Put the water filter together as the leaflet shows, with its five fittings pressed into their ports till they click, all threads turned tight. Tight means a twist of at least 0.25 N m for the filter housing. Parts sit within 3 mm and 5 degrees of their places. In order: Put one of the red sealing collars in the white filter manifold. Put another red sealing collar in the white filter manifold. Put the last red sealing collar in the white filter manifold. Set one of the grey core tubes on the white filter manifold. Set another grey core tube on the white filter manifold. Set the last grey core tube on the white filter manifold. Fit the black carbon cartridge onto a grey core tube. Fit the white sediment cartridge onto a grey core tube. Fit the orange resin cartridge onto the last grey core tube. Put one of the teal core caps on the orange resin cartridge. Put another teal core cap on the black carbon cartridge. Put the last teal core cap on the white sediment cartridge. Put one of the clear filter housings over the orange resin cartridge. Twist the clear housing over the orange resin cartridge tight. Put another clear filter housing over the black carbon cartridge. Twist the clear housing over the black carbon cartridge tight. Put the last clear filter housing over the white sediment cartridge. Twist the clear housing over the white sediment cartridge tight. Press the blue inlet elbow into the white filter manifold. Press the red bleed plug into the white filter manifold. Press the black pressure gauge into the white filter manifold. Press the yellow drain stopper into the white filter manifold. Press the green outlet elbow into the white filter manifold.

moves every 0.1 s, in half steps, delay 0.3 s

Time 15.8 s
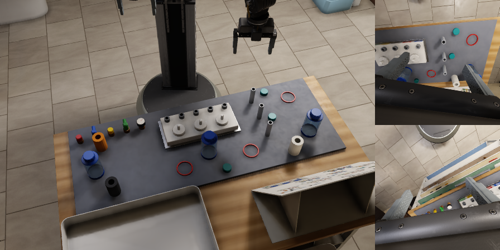C554 R453723544500600500600500495110e393639542 L556730495500600500600500495110e591645543

hold
B504500502
B513500507
B526500513
B539501520
B550501526
L504506491 B558502529
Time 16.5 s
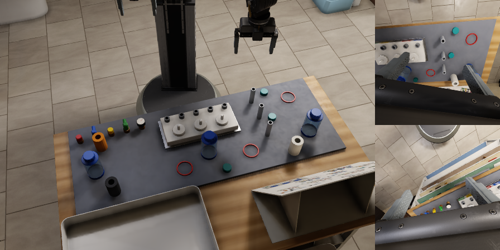C554 R454723541500600500600500496110e394639539 L557729494500600499600500496110e592645542

B563502531
B565502532
B562502530
B557501529
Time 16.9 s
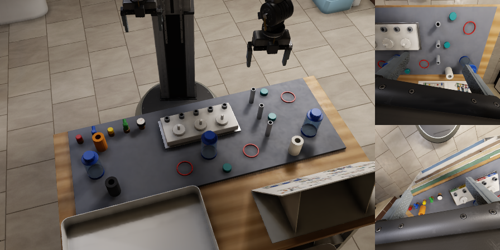C554 R463723513500600500600500505110e404639505 L570730475500600500600500505110e601645527

B550501525
L499498504 B540501520
B527501515
L498496506 B513500506
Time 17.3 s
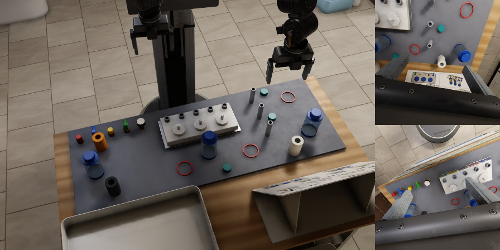C554 R472723490500600500599500513110e412639481 L581731460500600500599500513110e607645516

hold
hold
hold
hold
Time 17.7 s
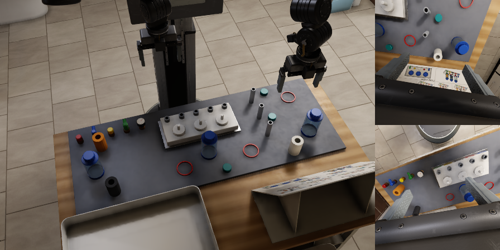C554 R477723479500600501599500516110e419639466 L588731454500600500599500516110e612645509

hold
hold
L499500502
hold
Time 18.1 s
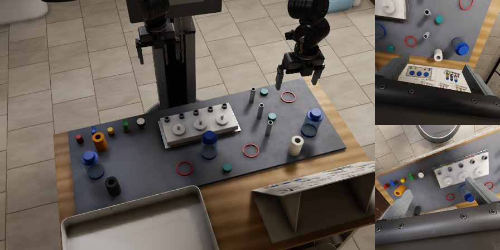C554 R476723480500600500599500516110e418639466 L587730455500600500599500516110e612645509

hold
hold
R501500498500540500500e501478513 L501502498500538500500
R501500498500578500500 L501500498500578500500
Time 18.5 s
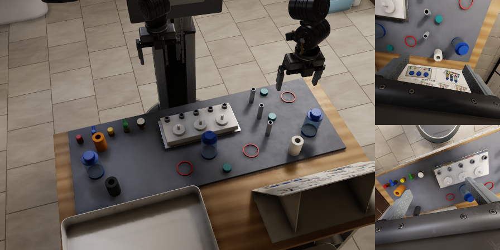C554 R477723481500600500599500516110e419639466 L587730455500600500599500516110e612645509

R499498502500602500500 L499498502500602500500
R498500504500604500500e500498500 L499498502500604500500e490482502
R497500501500606500500 L499498502500606500500
R499500497500606500500e500492504 L500500500500604500500e497496501
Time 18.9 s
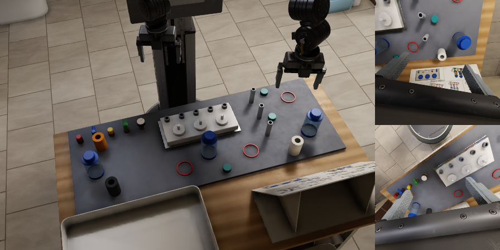C554 R477723480500600500597500476110e419637467 L587730455500600500597500476110e611644509

R501500498500606500500e501480513 L500500500500604500500
R502500501500606500500 L501500498500604500500
R501500503500604500500 L500498500500604500500e501504498
R496500498500600500500 L498500499500600500500
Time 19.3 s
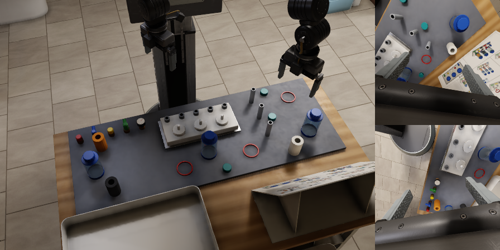C554 R476723480500600500564500423110e419636467 L587730455500600500565500424110e610642510

R488504477498578499500 L489514495500578500500
R480512456500552500500e475510493 L480528487500552500500
R469522436500538500500 L467546481500538500500e488534467
R464530423500538500470 L462558477500538500470e485546459
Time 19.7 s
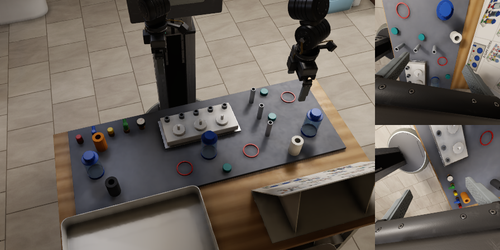C554 R476723480500600500502500400110e419634469 L587730455500600500503500400110e610642509

R461534420500540500500 L458568475500540500500
R460536417500542500500 L459570473498542499500
R460538417498542499500 L458570475498542499500e475552458
R462538418498542499500 L459570478500542500500e476556461
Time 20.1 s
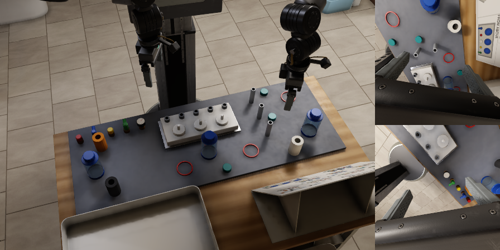C554 R470728465500600500471500404096e411640466 L580741450500600501472501404103e606649501

R461538420497542501500 L459572478500542500500
R462538418499542502500 L460574476499542502500
R462538418499542502500 L458576475499542502500
R462540418498542499500 L460576476498542499500e465562465
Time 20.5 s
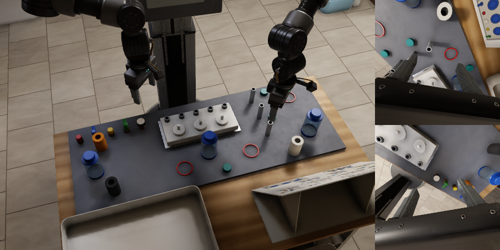C554 R463735451501600500448501415080e406646464 L573753446500600501449501414080e602657495

R462540418498542499500 L460578476498542499500
R461542420498542499500 L459582478500540500500
R462542418500542500500 L460586476500540500500
R464542419497542501500 L464584478500536500500e457574474
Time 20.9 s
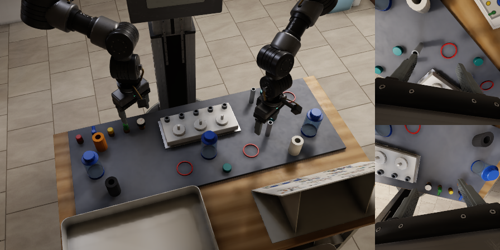C554 R456743435500600500426500433080e404653461 L565768442500600500427501432080e595667488

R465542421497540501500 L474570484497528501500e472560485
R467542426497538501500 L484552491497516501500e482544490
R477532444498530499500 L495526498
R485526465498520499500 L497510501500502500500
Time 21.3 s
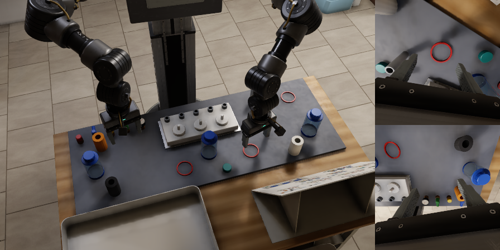C554 R447752418500600500409500460080e406663458 L557786437500600501411500455080e584683481

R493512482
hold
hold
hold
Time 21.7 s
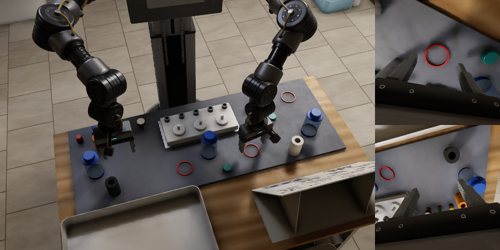C554 R443757409500600500403500474080e408668457 L556790436500600500409500458080e583686481

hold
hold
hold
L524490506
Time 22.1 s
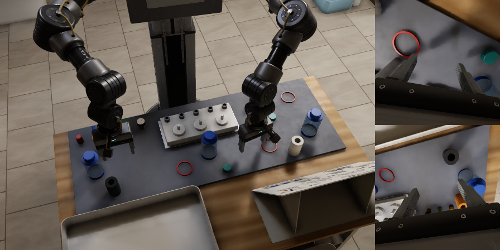C554 R443757409500600500403500474080e409668456 L556790436500600500409500458080e583686481

L548484515
L570486520
L575496522
L565506520
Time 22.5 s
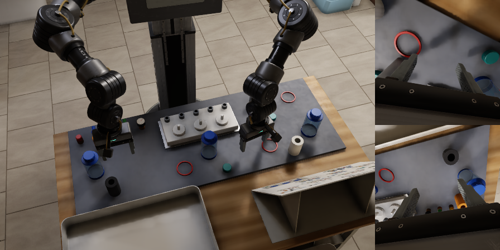C554 R443758409500600499403500474080e409668456 L559789437500600500409500458080e584685481

L548512515
L526520509
L514528504
L504534502e500534500
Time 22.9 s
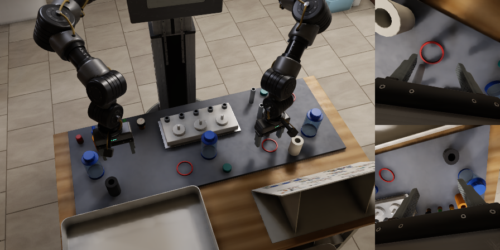C554 R444757409500600499403500474080e409668456 L573789441500600500409500458080e596684486

L500534500e497534501
L500532500e497532501
L500528500
L500516500
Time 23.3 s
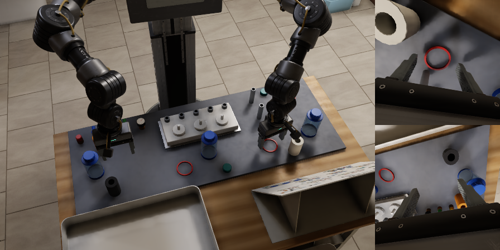C554 R443757409500600499403500474080e409668456 L574794442500600500409500458080e597687487

hold
hold
L500500500500500500460
L500500500500500500460
